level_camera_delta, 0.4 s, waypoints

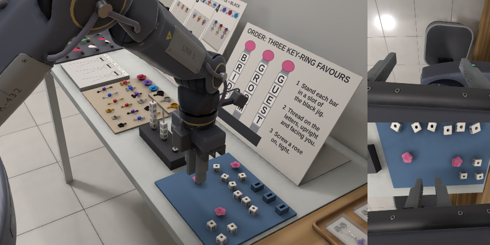R 26 533 617, 0 100 1, 54 1 -84, 20. L -340 384 802, 0 100 0, 42 0 -91, 110. Base. Camera 615, 0 56 83, 100 0 0

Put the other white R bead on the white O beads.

R529536425500500500500 L500500500500500500500
